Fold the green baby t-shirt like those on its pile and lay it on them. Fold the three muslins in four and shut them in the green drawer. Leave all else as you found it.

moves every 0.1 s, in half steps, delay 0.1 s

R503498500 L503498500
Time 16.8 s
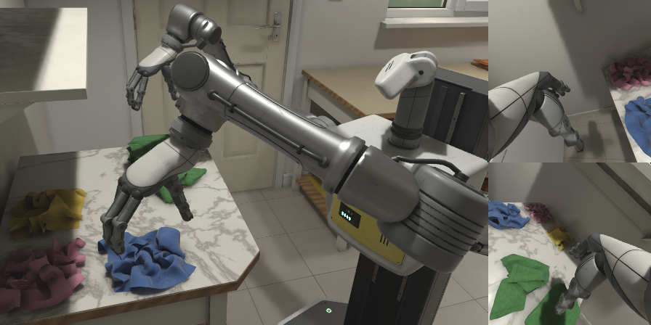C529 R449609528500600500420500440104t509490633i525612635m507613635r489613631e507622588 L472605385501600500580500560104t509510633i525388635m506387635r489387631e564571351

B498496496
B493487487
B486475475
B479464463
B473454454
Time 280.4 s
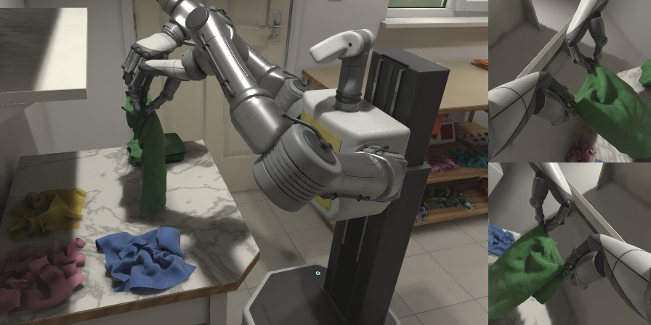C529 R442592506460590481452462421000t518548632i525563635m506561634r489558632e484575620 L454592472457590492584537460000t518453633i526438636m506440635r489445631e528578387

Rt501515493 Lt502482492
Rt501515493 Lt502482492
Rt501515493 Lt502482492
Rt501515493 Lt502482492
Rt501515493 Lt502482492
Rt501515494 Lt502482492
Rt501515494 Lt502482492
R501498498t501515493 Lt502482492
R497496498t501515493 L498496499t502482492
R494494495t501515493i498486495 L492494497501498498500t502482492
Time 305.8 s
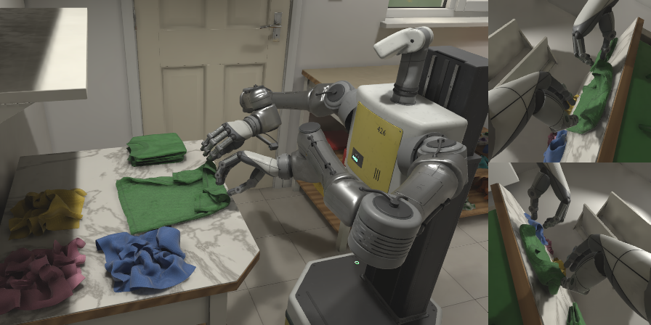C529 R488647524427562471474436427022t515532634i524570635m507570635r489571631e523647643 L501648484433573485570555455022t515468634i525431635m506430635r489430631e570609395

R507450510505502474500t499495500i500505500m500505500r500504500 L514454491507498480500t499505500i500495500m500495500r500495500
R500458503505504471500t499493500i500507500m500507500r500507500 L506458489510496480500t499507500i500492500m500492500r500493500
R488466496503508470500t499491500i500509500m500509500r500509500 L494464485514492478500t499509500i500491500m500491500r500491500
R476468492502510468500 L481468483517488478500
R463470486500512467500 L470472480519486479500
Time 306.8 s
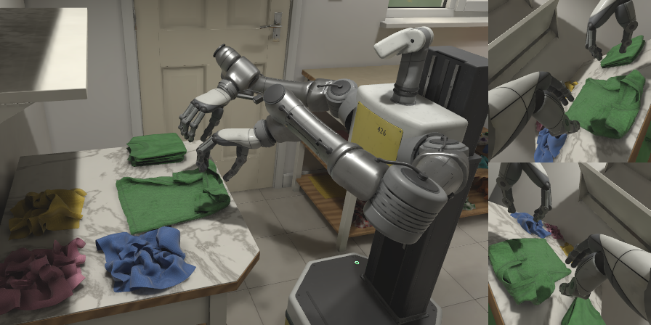C529 R474631521470594481436466431044t514521634i524581635m507581635r489581631e508626626 L490631475467594498593532481043t514479634i525420635m506420635r489419631e573596395

R451492482499508484500e480500460 L459492481510492490500
R470494490499504492500e487500470 L474494488506496495500
R488496496500502497500 L489496494502498497500
hold
hold
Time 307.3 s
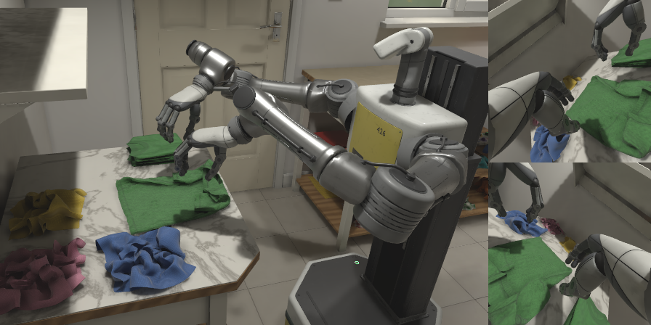C529 R464630518481597483429474434044t514521634i524581635m507581635r489581631e505626620 L482630471475597503596525488043t514479634i525420635m506420635r489419631e571597397

R503498500
R498498499 L500500500
R486502495501504498500 L488502496500498500500
R471506488502508497500 L471506488500494497500
R443514476504516495500 L443514476500486493500
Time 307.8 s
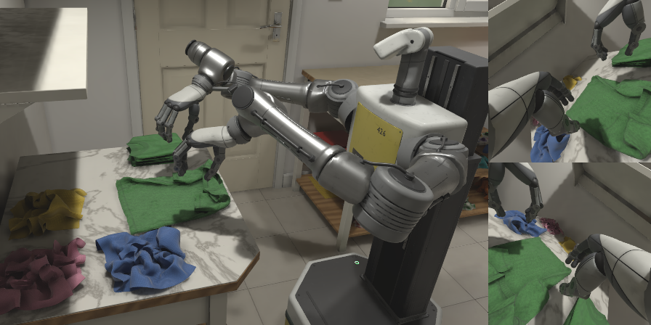C529 R463630518481597483428474435044t514521634i524581635m507581635r489581631e504626620 L481630471475597503596526488043t514479634i525420635m506420635r489419631e571598397

R419522468506522492500 L419524468501480488500
R404532461507528488500 L405532463503476487500
R399538461507532488500 L404538461501474486500
R410542464509534489500e481498407 L410540466500472487500
R425542470507532490500 L422542473499474489500
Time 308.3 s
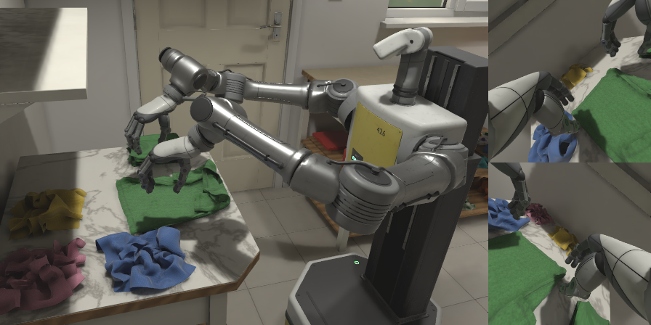C529 R443638510488599491415485450044t514521634i524581635m507581635r489581631e499623603 L461638463485599501599515505043t514479634i525420635m506420635r489419631e559601407

R444540475505526496500 L442540481499480494500
R459536481503520500500 L458538486498486499500
R476526489500514503500 L476526492499492502500
R489516494 L488514496500494503500
R496506499499504502500 L496506499
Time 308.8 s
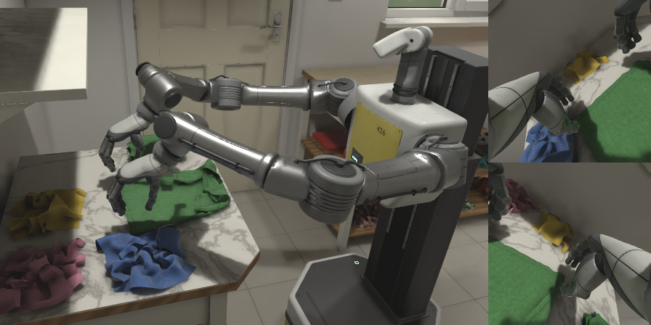C529 R428648504492600497405492469044t514521634i524581635m507581635r489581631e497624588 L446648458492600499597508521043t514479634i525420635m506420635r489419631e550605418

hold
L503498500
hold
R503500500 L503498500
R501506498 L501506498
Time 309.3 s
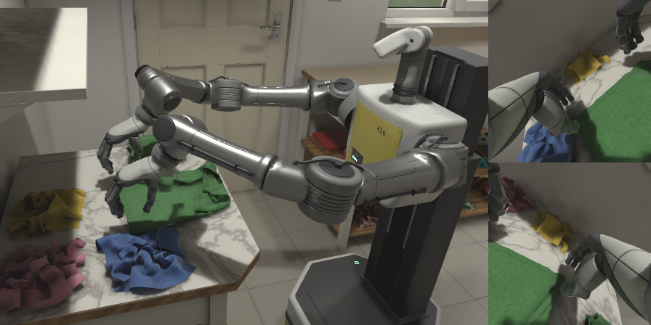C529 R428649504492600497405491470044t514521634i524581635m507581635r489581631e497624587 L446649458491600499597509522043t514479634i525420635m506420635r489419631e550605417

R498514499 L500516497
R496528499 L498530493498500499500
R494538498502500501500 L497540490
R494536498 L499536492
R497522498 L501522496
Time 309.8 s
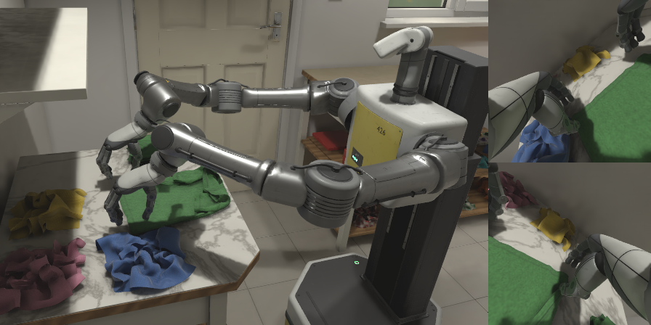C529 R426654504492600497405491470044t514521634i524581635m507581635r489581631e497626587 L445655457492600498597509522043t514479634i525420635m506420635r489419631e549608417

R500508500 L501508498499500502500
hold
R502498501
hold
hold
hold
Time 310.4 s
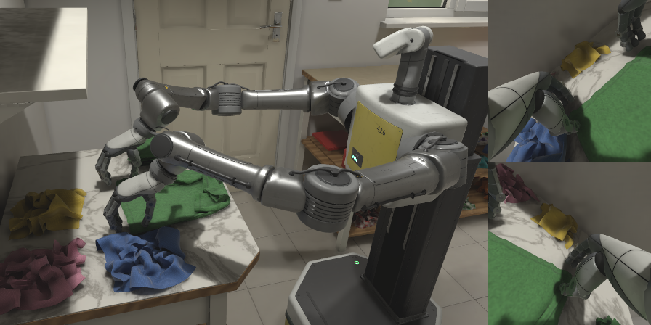C529 R426658503491600498405491470044t514521634i524581635m507581635r489581631e497628587 L445658456491600497597509522043t514479634i525420635m506420635r489419631e549609417

hold
R502500501 L503500500
R502502501 L503504500
R502504501 L502506501
R501504498 L502504501
R501504498 L502502501
R503502500 L503502500
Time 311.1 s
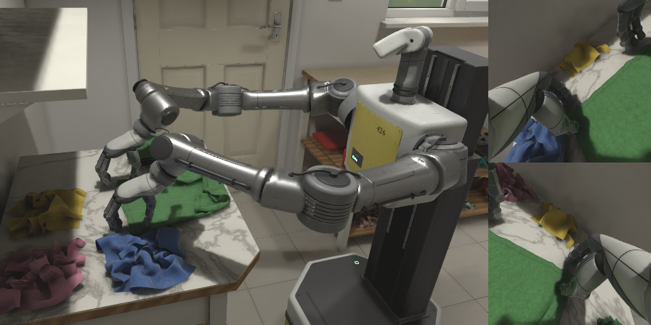C529 R425659503491600498405491470044t514521634i524581635m507581635r489581631e497628587 L445659456491600497597509522043t514479634i525420635m506420635r489419631e549610417

R502502501 L503504500
Rt501503500i500499500m500498500r500498500 L503504500t501496500i500502500m500501500r500502500
Rt500502500m500499500r500495500 Lt500497500i500501500m500500501r500505500
Rt501507499i500497500m500499500r500494500 L500502500t501492499i500503500m500501500r500506500
Rt500502500i500499500m500499500r500499500 L500504500t500498500i500501500m500501500r500501500
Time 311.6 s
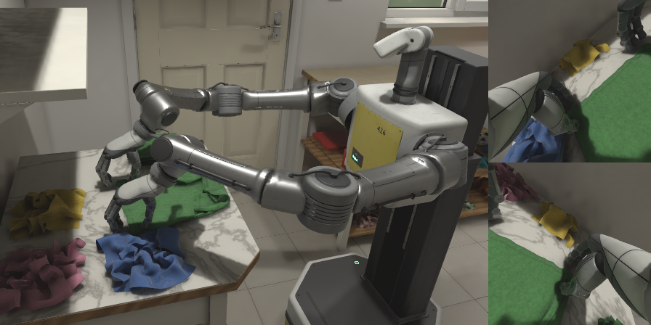C529 R425659503491600498405491470041t514522634i524580635m507580635r489578631e497629587 L445660456491600497597509522040t514477634i525421635m506420636r489422631e549610417

Rr499500500 Lr500501500
R503500500t500506499i500496499m500497499r500498500 Lt500494499i500503499m500503499r500503500
R503502500t500500501i500499500m500499500r500499500 Lt500501500i500501500m500501500r500499500
Rt500502500i500499500r500499500 Li500501500m500502500r500499500
R500502500t500506499i500497500m500498500r500497500 Lt500501501r500502500
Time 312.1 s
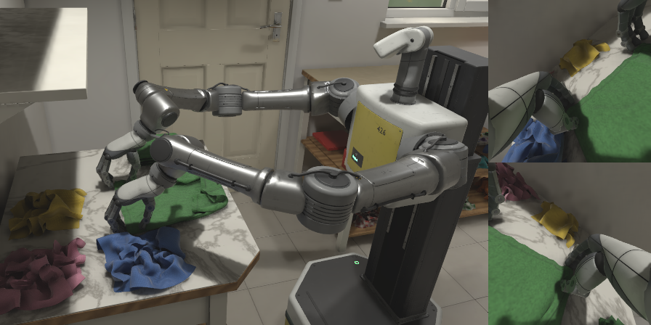C529 R426660503491600498405491470034t515527634i524577635m507578635r489576631e497629587 L445660456491600497597509522033t515472634i525424635m506422635r489424631e549611417

R500504500t500501500i500498500 Lt500499500i500504500m500504500
Rt500501500i500496500m500495500 Lm500505500
Rt499498500i500500501m500499500 Li501500500m501500500r500503500
Rt500506499i500497500m500499500r500498500 Lt501492499i500502500m500501500r500503500
R502504501t501514497i500493498m500497499 Lt500499500m500502500r500500499
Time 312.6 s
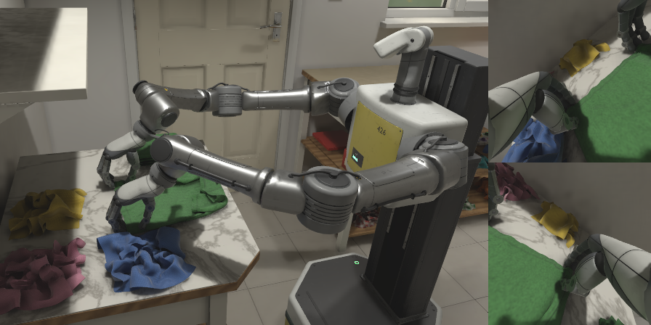C529 R425660503491600498405491470028t515530634i524574636m507574635r489572631e497629586 L445660456491600497597509522030t515471634i525426635m507426635r489428631e549611417

Rt501518495i499491497r500498500 Lt500496499i499504499r500502500
Rt501512497m500496499r500498500 L502502501t499503501i500501500m500501500r500498500
Rt499503500i500498500r500497500 Lt499500500r500501500
R503500500t498496502i501501501m500499500 L503502500t500496500i500502500m500501500r500503500
R501502498t498494502m500500501r500497500 Lt500496499r500504500
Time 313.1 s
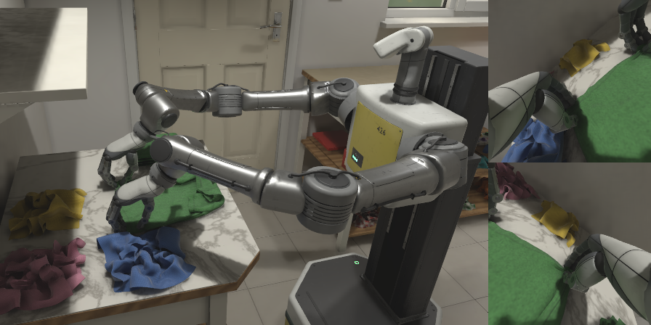C529 R425661503491600498405491470008t518544631i524566633m507570634r489569631e497629587 L444661456491600497597509522024t516468633i525429635m507428635r489429631e549611417

R501504498t498494502i500502501 Lt500497500
Rt498493502r500498500 Lt499500500r500503500
R502504501i500502501 Lt499502501r500502500
Rt498495502i500500501 L500502500t499500500i500501500m500501500
Rt499500501i500497500m500498500 Lt500494498i500504499m500503499
Rt500505499i499493498m500496499 L502504501t501487496i499508498m500505498
R502506501t500505499r500499500 Lt501485495i499509497m500505498r500501500
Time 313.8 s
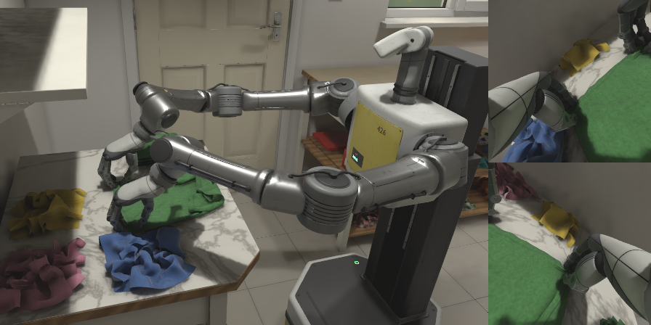C529 R425661503491600497405491470010t517542632i524568635m507570635r489566631e497629587 L445661456491600497597509522017t516464633i524432635m507430635r489434631e549611417

Rt499502500i500497499r500498500 Lt500489497i499506498
Rt499498501i501500500 Lt499495499m500502500r500502500
Rt498496502i501501501m500500501 L501500498t499498500i500502500
R502504501t498494502i500501501r500499500 L501502498t499500500i500501500r500502500
Rr500499500 Lt498503502i500500501m500501501r500502500
Rr500498500 L502502501t498505502i500499501m500500501
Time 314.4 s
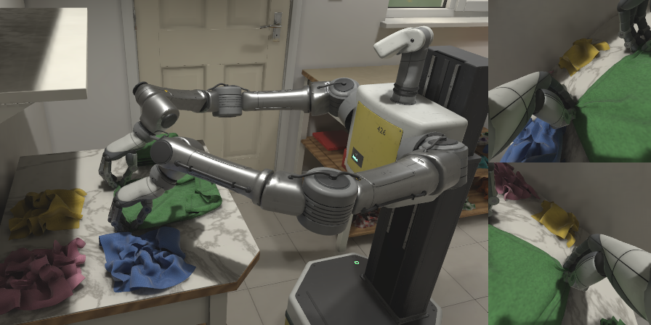C529 R425661503491600497405491470005t518545632i525565635m507567635r489563631e497629587 L444661456491600497597509522001t518454630i524438633m507434634r489436631e549611417

Rt499494502 L502504501t498506502i501498501
Rt498493502 Lt498506502i501499501r500502500
Rt499495502m500499500 Lt499504502m500501500
Rt499501500i500496499m500498499 Lt499498500i500503499m500502499
Rt500508498i499493498m500496499 L503504500t500491497i499507497m500505498
Rt500511496i499491497m500495498 Lt500492497i499507498r500501500
Rt500511496i499492497r500499500 Lt500492497
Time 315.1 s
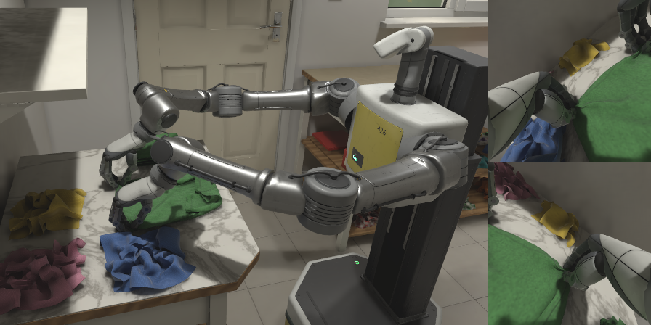C529 R425661503491600498405491470001t518547632i524563635m507564634r489562631e497629587 L445661456491600497597509522000t518453631i524439634m507437634r489439631e549611417

Rt500510496i499491497m499496499 L500504500t500491497i499507498
Rt500510496 Lt500490496i499508497m500503499
R502506501t500511496r500499500 Lt500490496r500501500
Rt500511496 Lt500490496m500504499
Rt500511496i499490497m500497499r500499500 Lt500490496
R500506500t500511496 Lt500490496
Rt500511496r500499500 Lt500489496
Rt500511495 Lt500489496
Rt500512495i498490496m500497499r500499500 Lt500489496r500501500
Rt500512495 Lt500490496i499509497
Rt500512495 Lt500489496
Rt500512495 Lt500489496
R503504500t500512495 L502502501t500489496m499504499
R504500501499500502500t500512495 L504498501t500489496
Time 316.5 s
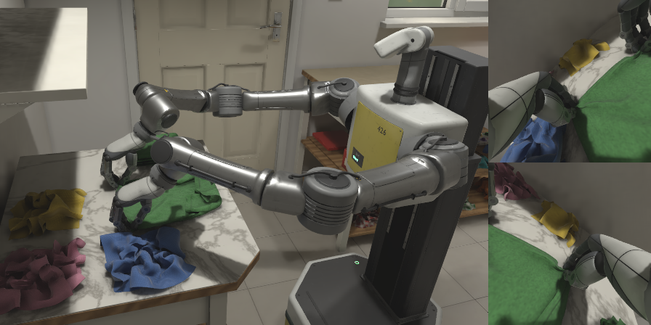C529 R425661503491600497405491470000t518547632i524563635m506561634r489559631e497629587 L445661456491600497597509522000t518453632i525439635m507438634r489442631e549611417

R509492502t500512495 L507490500500500503500t500489496
R519478505498500506500t500512495 L514476501500500507500t500489496i498510497m500504499r500501500
R528460506497500510500t500512495 L523458503497500510500t500489496m500504499
R537446508495500514500t500512495 L529444502496500515500t500488495
R538440509495500516500t500512495 L532440504496502515500t501487495i498511496m500502499r500501500
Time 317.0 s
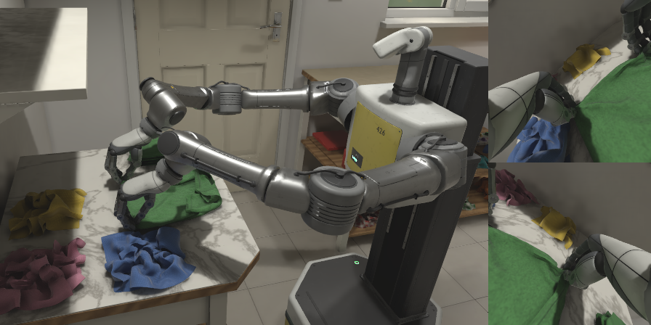C529 R430654504484599495406483470000t518548632i524563635m506561634r489559631e497627593 L448654456484599496596517522000t518453632i525439635m506443633r489443631e553607413

R538440509496498515500t500512495 L532440504496500515500t501487495r500502500
R538440506496498512500t500511495e503490520 L532440504497500513500t501487495
R537440508496500512500t500511495 L532440504497500513500t501487495m500501500
R537442508496500512500t500511495 L534440506497500513500t501487494
R537438508495500514500t500511495 L535438507497500513500t501487494i498512496
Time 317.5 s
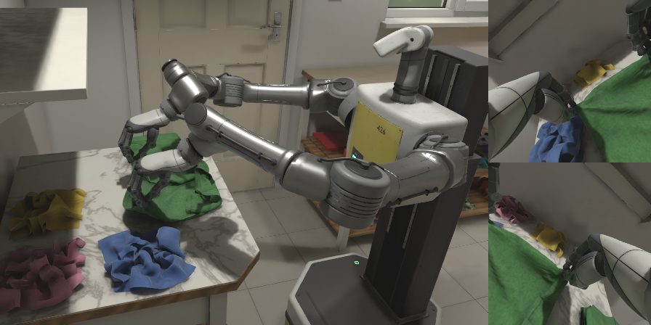C529 R438640506473596491409472470000t518548632i524563635m506561634r489559631e498624598 L454640457472596494594528521000t518452632i525439635m506443633r489445631e558600408

R538438506495500514500t500511496 L536438505497500513500t501487495m500501500
R538440506497500513500t500511496 L535440507497500513500t501487495
R538442506497500513500t500511496 L536440505496500512500t501486495m500501500
R538440506496500512500t500511495 L536440505496500512500t501486494i498512495m500502499r500501500
R540442508496500512500t500512495 L537440508496500515500t501486494i498513495
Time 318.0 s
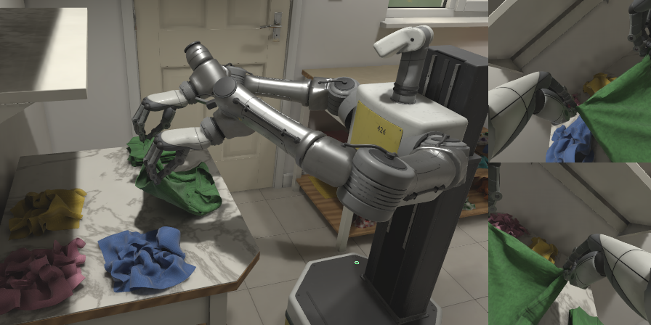C529 R446625508461591488413459472000t518548632i524563635m506561634r489559631e499618604 L463625458461592491589540520000t518452633i525439636m506444633r489445631e565592404

R540440508495500514500t500512495i499489496e502482504 L537442508496500515500t501486494
R538442509496500512500t500511495 L538442506497500513500t501486494
R538442509498500509500t500511495 L538442506498500509500t501486494
R540438508500502507500t500511495 L537438508498500506500t501486494
R541438509499502504500t500511495 L537438508498498503500t501486494
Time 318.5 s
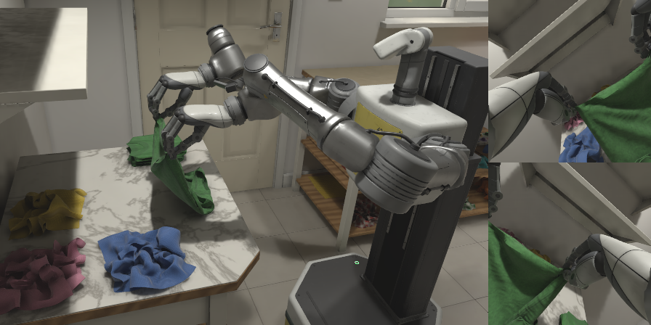C529 R457608510452586485418449474000t518548632i525563635m506561634r489559631e500609606 L472608460451586489584551519000t518452633i525439636m506444633r489446631e572584401

R541436509499502504500t500511495 L537436508t501486494
R538434509t500512495 L537434508500498503500t501486494
R540434508499502502500t500512496e503466487 L537432508499498504500t501486494
R541436509499504502500t500512496e503466487 L538436509t501486494
R543438510499504504500t500512495e504464488 L538438509498498503500t501486494
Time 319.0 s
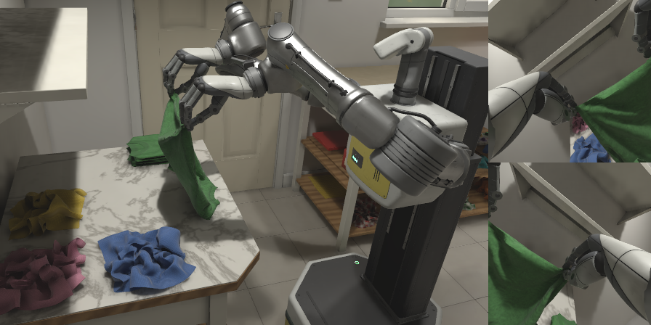C529 R467592512449585484419447476000t518548632i525563635m506561634r489559631e501599605 L481591462448585487582553520000t518452633i525439636m506444633r489446631e577576401

R544440511t501512495m500497499r500499500 L541440509499498504500t501486494
R544444511500502503500t501512495e513452500 L543444510t501486494
R546450510499502504500t501512495e518444506 L543450510500498503500t501486494
R547456511499502504500t501512495e523442513 L544456511t501486494
R550464513t501512495e525444514 L547466511498498503500t501486494
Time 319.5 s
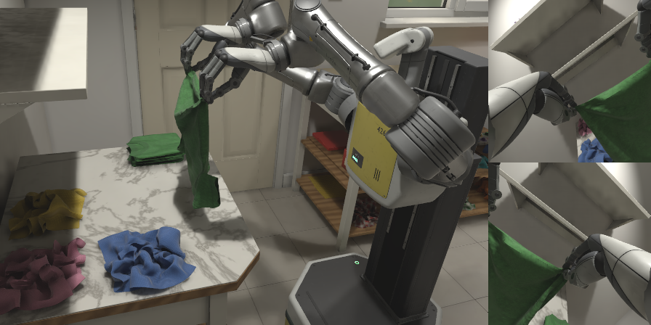C529 R477579514446583485420444478000t518548632i525563635m506561634r489558631e504588605 L491579464446583486580556521000t518452633i525439636m506444633r489446631e581570402

R552470515499502502500t501512495e528446516 L549472512t501486494
R555476514t501512495e531444519 L550476513499500502500t501486494
R556480515t501512495e536442522 L553480516t501486494
R561482516t501512495e540442523 L556482515t501486494
R565484517t501512495e538450519 L561484516t501486494
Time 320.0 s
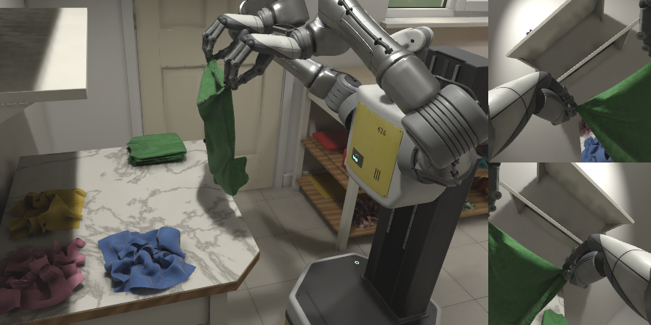C529 R492572518444582485421442479000t518548632i525563635m506561634r489558631e514570611 L505572468445582485579557521000t518452633i525439636m506444633r489446631e588564402

R568486519t501512495e539452518 L563486516t501486494
R568488519t501512495e543450520 L565488517t501486494
R564490519t501512495e543452520 L562492517t501486494
R558492517t501512495e539460515 L553494516t501486494
R541496512t501512495e530472510 L539496512t501486494
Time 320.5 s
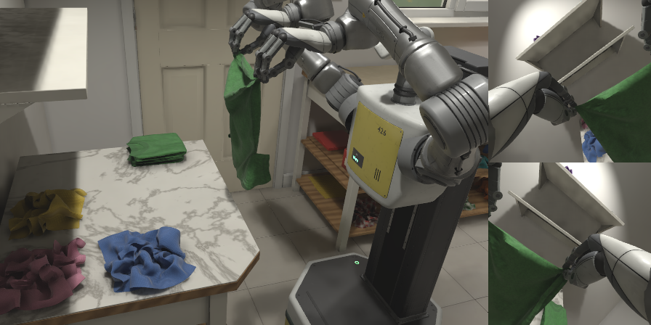C529 R506570523444582485421442479000t518548632i525563635m506561634r489558631e523560615 L519570472444582485579557521000t518452633i525439636m506444633r489446631e592560402

R527498508t501512495e520484507 L524498508t501486494
Rt501512495e508492503 L510498503t501486494
Rt501512495 L504500501t501486494
Rt501512495 Lt501486494
Rt501512495 Lt501486494
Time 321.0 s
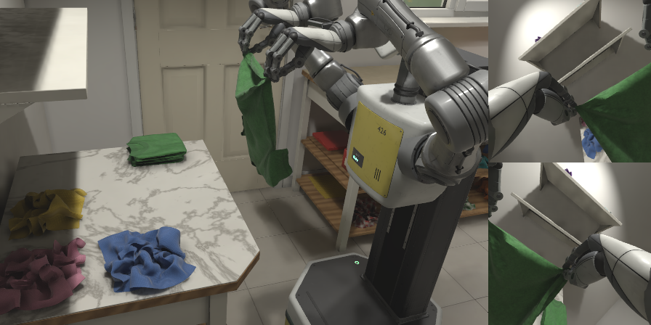C529 R511570524445582485421443479000t518548632i525563635m506561634r489558631e528555617 L523570473445582485580557521000t518452633i525439636m506444633r489446631e594558403

R504498501t501512495 Lt501486494
Rt501512495 Lt501486494
Rt501512495 Lt501486494
Rt501512495 Lt501486494
R503504500t501512495 L502502501t501486494
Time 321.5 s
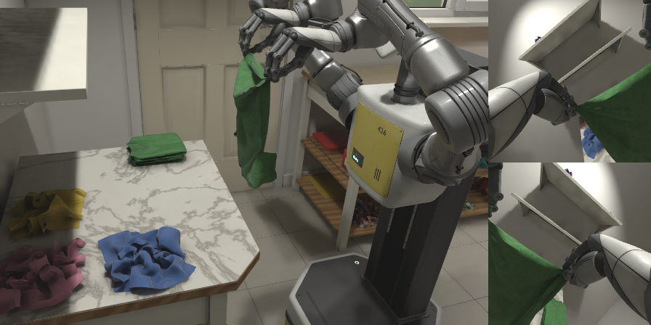C529 R511570524445582485421443479000t518548632i525563635m506561634r489558631e528555617 L523570473445582485580557521000t518452633i525439636m506444633r489446631e594558403

R503510500t501512495 L503510502t501486494
R503522500t501512495 L504524501t501486494
R503536500t501512495 L504538501t501486494
R506550499t501512495 L504550501t501486494
R506558499502502501500t501512495 L506558502t501486494
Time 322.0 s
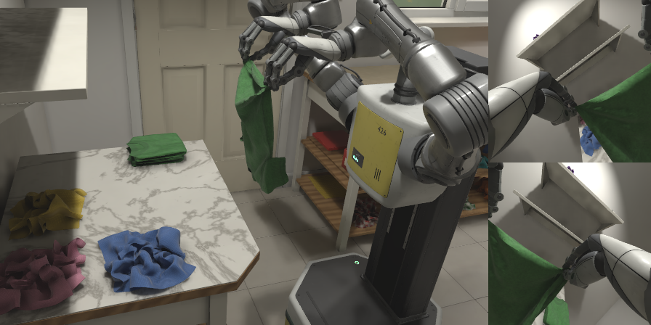C529 R511576524445582485421443479000t518548632i525563635m506561634r489558631e527556617 L524576473445582485579557520000t518452633i525439636m506444633r489446631e593560402

R506558499t501512495 L506560502t501486494
R506556499t501512495e492508491 L504558501t501486494
R504554501t501512495e501498496 L503556502t501486494
R504552501t501512495e500498493 L503552502t501486494
R504548501t501512495e493502490 L503548502t501486494
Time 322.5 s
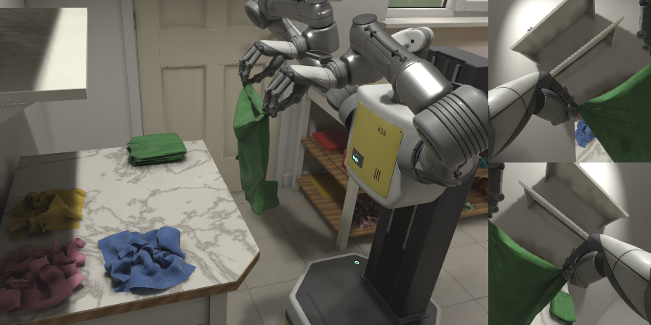C529 R512591524444582486421442479000t518548632i525563635m506561634r489558631e525558615 L524591473445582485579557520000t518452633i525439636m506444633r489446631e590564401

R503546500500502500500t501512495 L503546500t501486494
R500542500500502497500t501512495 L500542500501500498500t501486494
R498538499501502496500t501512495 L500540500502500497500t501486494
R490532497502500494500t501512495 L488534499502500494500t501486494
R476530495503500490500t501512495 L476530495502500491500t501486494
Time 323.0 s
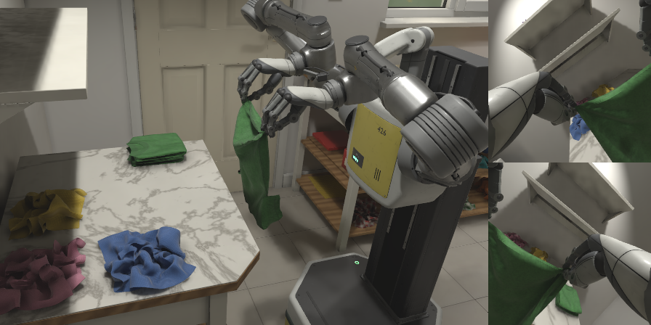C529 R512603523446583487420444480000t518548632i525563635m506561634r489558631e522559611 L524603473446583486580556521000t518452633i525439636m506444633r489446631e586568400

R460526492504500488500t501512495 L462526491503500490500t501486494
R450526490503500490500t501512495 L450524490504502488500t501486494
R444524487503500490500t501512495 L443522486504502488500t501486494
R443524486501500488500t501512495 L441524485503502490500t501486494
R444524487501500488500t501512495 L444524485503502490500t501486494
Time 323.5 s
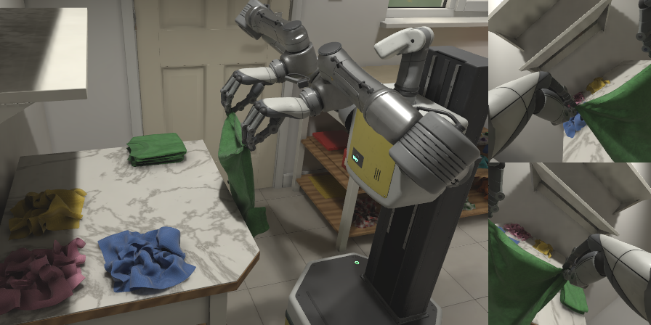C529 R500610521454588490414453479000t518548632i525563635m506561634r489558631e517566613 L512610470455589489586546522000t518452633i525439636m506444633r489446631e582574398

R450526490501500488500t501512495 L450526487503502490500t501486494
R454528490503500487500t501512495 L453528489504500488500t501486494
R457528490504500485500t501512495 L454530490504500485500t501486494
R457530490504500485500t501512495 L457532490505500484500t501486494
R459534491502500484500t501512495 L459534491505502484500t501486494
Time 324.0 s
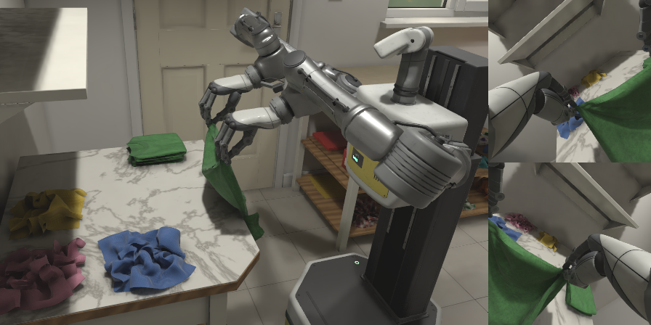C529 R486619518467594493408467478000t518548632i525563635m506561634r489558631e513575613 L498619467468594492592533523000t518452633i525439636m506444633r489446631e576582398

R460536490503502482500t501512495 L460534490505502484500t501486494
R460536492503502482500t501512495 L459534491505502484500t501486494
R460534492502500484500t501512495 L459536491505502484500t501486494
R460536492502500484500t501512495 L462536491502500484500t501486494
R463534492504500485500t501512495 L465534493504500485500t501486494
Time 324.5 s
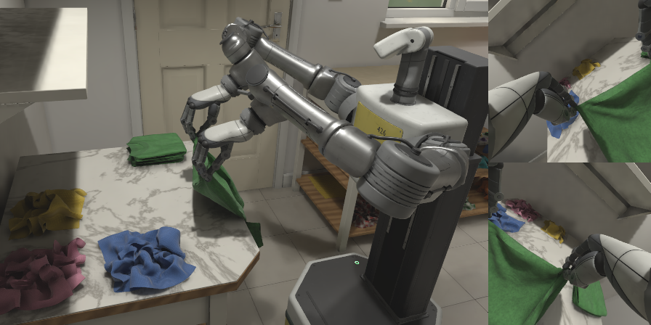C529 R477628516481598496404481478000t518548632i525563635m506561634r489558631e509580611 L488628465482598496596519522000t518452633i525439636m506444633r489446631e572587400

R468532493504502485500t501512495 L469532494503500487500t501486494
R479524494503502490500t501512495 L476526495503502490500t501486494
R488516496500500493500t501512495 L485516496502500494500t501486494
R494506498t501512495 L494506498t501486494
Rt501512495 L500500500500500500500t501486494
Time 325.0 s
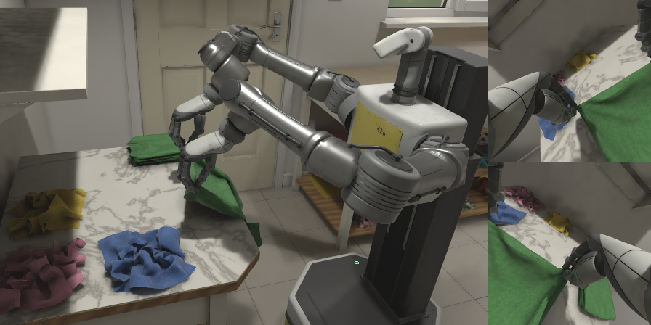C529 R471635514492600498403492478000t518548632i525563635m506561634r489558631e506585608 L482635464492600498597509522000t518452633i525439636m506444633r489446631e567592402

Rt501512495 Lt501486494
Rt501512495 Lt501486494
Rt501512495 L502498501t501486494
Rt501512495 Lt501486494
Rt501512495 Lt501486494
Rt501512495 Lt501486494
Rt501512495 Lt501486494
Rt501512495 Lt501486494
Rt501512495 Lt501486494
Rt501512495 Lt501486494 B505500500
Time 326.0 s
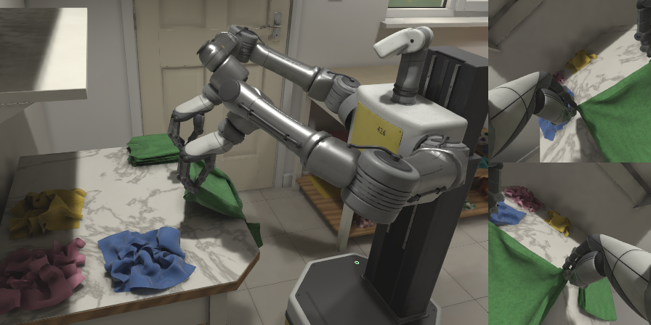C529 R470635514492600498403491478000t518548632i525563635m506561634r489558631e506586608 L482635464492600498597509522000t518452633i525439636m506444633r489446631e566592402

Rt501512495 Lt501486494 B516499500
Rt501512495 Lt501486494 B529497500
Rt501512495 Lt501486494 B539496500
Rt501512495 Lt501486494 B544496500
Rt501512495 Lt501486494 B543497500
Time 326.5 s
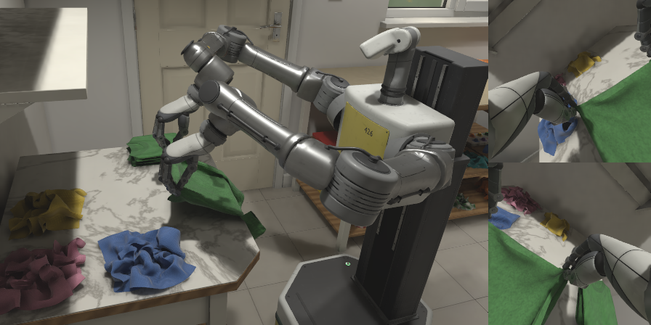C529 R458635511492600498403491478000t518548632i525563635m506561634r489558631e496586606 L469636461492600498597508522000t518452633i525439636m506444633r489446631e556593400

Rt501512495 Lt501486494 B536497501
R509494502t501512495 Lt501486494 B526498501
Rt501512495 Lt501486494 B513499500
Rt501512495 Lt501486494
Rt501512495 Lt501486494
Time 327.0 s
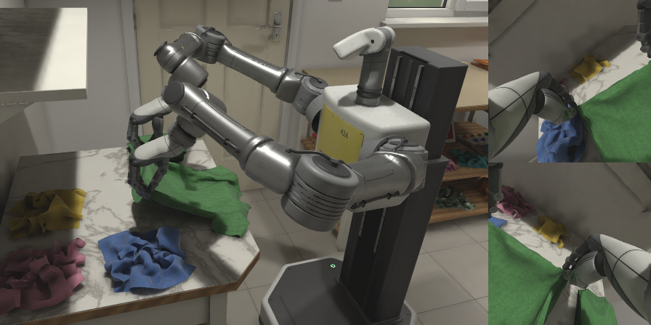C529 R444636508492600498403492478000t518548632i525563635m506561634r489558631e480586602 L456635457492600498597508522000t518452633i525439636m506444633r489446631e541592396

Rt501512495 Lt501486494
Rt501512495 Lt501486494
Rt501512495 Lt501486494
Rt501512495 Lt501486494
Rt501512495 Lt501486494
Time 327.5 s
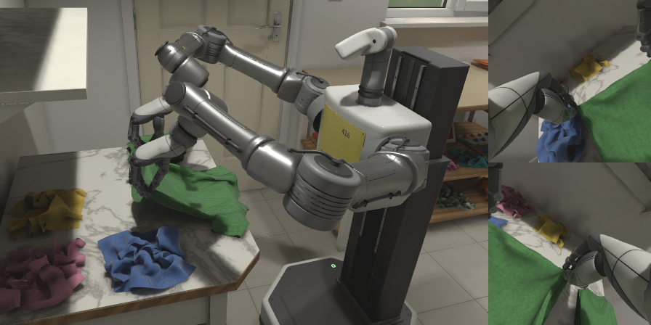C529 R445635508492600498403491478000t518548632i525563635m506561634r489558631e480586602 L456635458492600498597508522000t518452633i525439636m506444633r489446631e541592396

Rt501512495 Lt501486494
Rt501512495 Lt501486494
Rt501512495 Lt501486494
Rt501512495 Lt501486494
Rt501512495 Lt501486494
R500500500t501512495 L500500500t501486494
R494504498500500497500t501512495 L494504498500500497500t501486494
R485512496502500494500t501512495 L485512496502500494500t501486494
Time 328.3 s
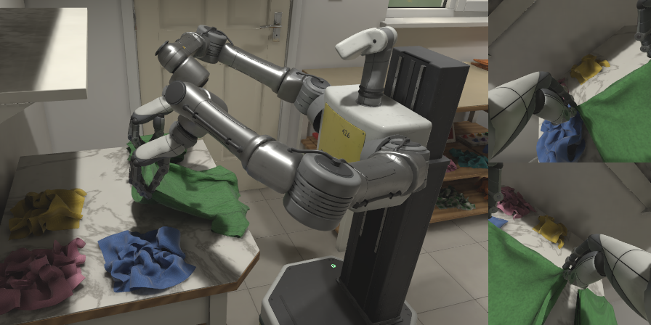C529 R444636508492600498403492478000t518548632i525563635m506561634r489558631e480586602 L456636457492600498597508522000t518452633i525439636m506444633r489446631e540593396

R478520496503500490500t501512495 L478520496503500490500t501486494
R472526494503500490500t501512495 L472526494503500490500t501486494
R466528492503500487500t501512495 L468528493503500487500t501486494
R463528492503500487500t501512495 L464528490503500487500t501486494
R462528494503500487500t501512495 L463528492503500487500t501486494
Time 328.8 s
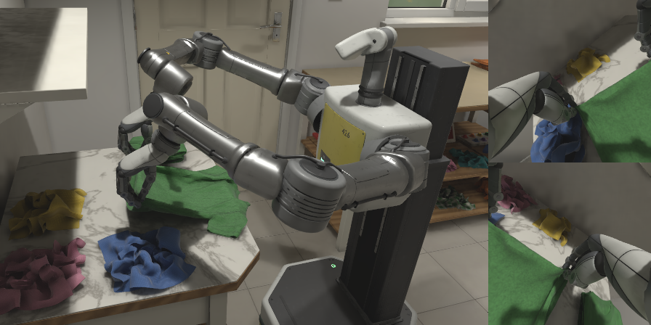C529 R438642506502600501403502478000t518548632i525563635m506561634r489558631e478590599 L449642456502600500597498522000t518452633i525439636m506444633r489446631e536596399

R464526495503500487500t501512495 L463528492503500487500t501486494
R463526492503500487500t501512495 L463526492503500487500t501486494
R462526491503500487500t501512495 L462526491504500488500t501486494
R462526491503500487500t501512495 L462526491504500488500t501486494
R463524492503500490500t501512495 L463526489503500490500t501486494
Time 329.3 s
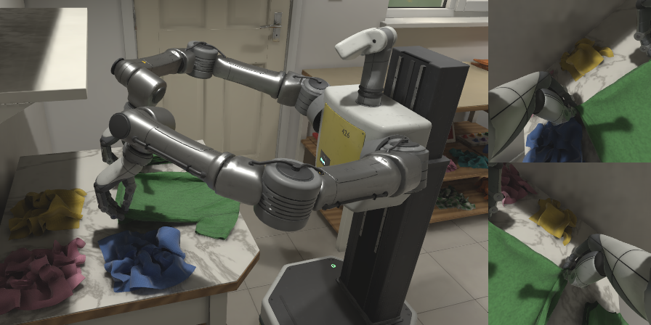C529 R428649504515599503404515478000t518548632i525563635m506561634r489558631e475596592 L439649454515599504596485522000t518452633i525439636m506444633r489446631e529601406

R463522492500500493500t501512495 L463524492500500493500t501486494
R463522492502500494500t501512495 L463522492502500494500t501486494
R463522492502500494500t501512495 L463520492502500494500t501486494
R466520492502500494500t501512495 L464520490501500496500t501486494
R469516491501500496500t501512495 L469516491501500496500t501486494
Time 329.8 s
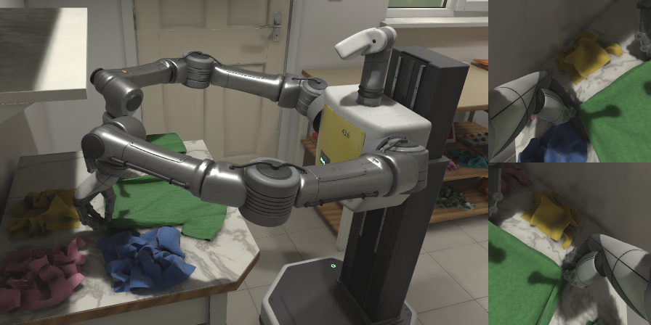C529 R418656502523597506405524478000t518548632i525563635m506561634r489558631e473601583 L429656452523597506595476521000t518452633i525439636m506444633r489446631e521606415

R478510496t501512495 L478510496t501486494
R488506496500500500500t501512495 L488506499t501486494
R496500499t501512495 L497502500500500500500t501486494
Rt501512495 Lt501486494
Rt501512495 Lt501486494
